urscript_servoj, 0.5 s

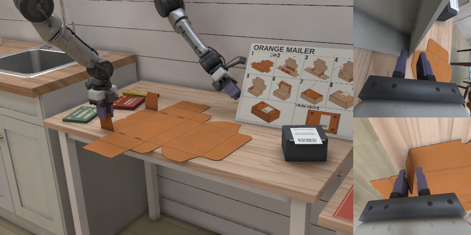R joints -46 17 -32 90 -17 -44 82, -69 -171 843, 0 0 -100, 59 81 0, 20. L joints 16 2 -62 47 -25 2 -101, 410 -74 872, 51 -65 -56, -43 -76 49, 24. Torso joints 683. Base. Camera 311 -1628 1395, -8 93 -36, 100 6 -6
servoj([-0.8041, 0.2949, -0.5567, 1.5730, -0.3004, -0.7694, 1.4398]) # right
rq_move(200) # right
servoj([0.2764, 0.0409, -1.0880, 0.8254, -0.4359, 0.0378, -1.7616]) # left
rq_move(190) # left
set_torso([0.683])
set_base([0.000, 0.000, 0.0000])

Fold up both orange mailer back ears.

servoj([-0.8525, 0.3898, -0.5846, 1.7642, -0.2701, -0.8888, 1.3757]) # right
rq_move(254) # right
servoj([0.1877, 0.2059, -1.1473, 1.1719, -0.3829, -0.1914, -1.7037]) # left
rq_move(255) # left
set_base([0.000, 0.000, 0.0001])
